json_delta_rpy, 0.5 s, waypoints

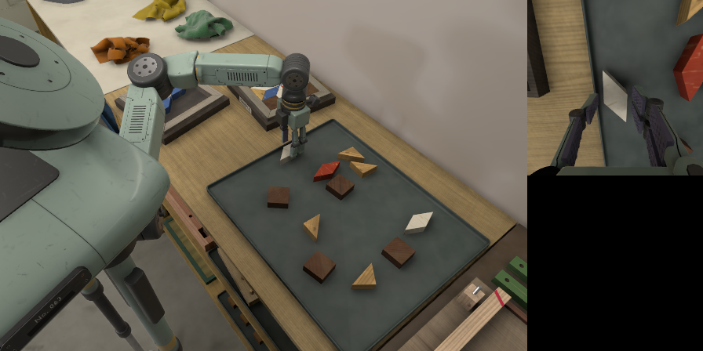R 703 -113 53, 0 0 -100, -40 -92 -1, 51. Base. Camera -35 -512 882, 54 36 -76, 55 -83 -1

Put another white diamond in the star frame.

{"arm": {"position": {"x": 0.1, "y": -0.2, "z": -16.2}, "rotation": {"roll": -0.1, "pitch": 0.0, "yaw": 0.0}}, "base": {"forward": 0.2, "left": -0.2, "turn_left": 0.0}}
